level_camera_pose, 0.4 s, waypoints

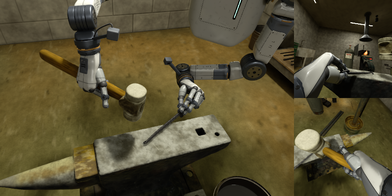R -83 452 460, 48 85 22, -42 44 -79, 0, tips 64 96 78, 21 34 77, 5 31 63, -11 29 57, -27 32 62. L 152 524 467, -39 33 -86, -56 66 50, 0, tips 15 -39 124, 24 -52 125, 7 -52 125, -10 -43 56, -22 -41 51. Camera 539, 4 71 70, 100 -6 0
R479613365548585522458544421000t500500500i500500500m500500500r500500500l500500500 L538631367461533414444566550000t500500500i500500500m500500500r500500500l500500500

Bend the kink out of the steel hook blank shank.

R479612365550585519459542419000t500499501i500497489m500503494r499503493l499501497 L539631367467524409459584537000t504484493i498508497m498509495
